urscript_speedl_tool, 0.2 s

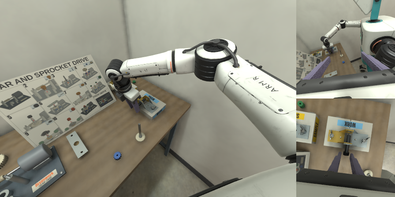R -74 447 397, 16 97 17, 73 0 -68, 36. L -313 117 -20, 76 45 46, 51 2 -86, 128. Base. Head -17 43. Camera 1361, 0 69 73, 100 0 0

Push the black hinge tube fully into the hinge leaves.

speedl(in_tool([0.000, 0.000, 0.000, 0.00, 0.00, 0.00]), a=5) # right
rq_move(255) # right
speedl(in_tool([0.000, 0.000, 0.000, 0.00, 0.00, 0.00]), a=5) # left
rq_move(0) # left
set_base([0.000, 0.000, 0.00])
set_head([0.00, 0.00])
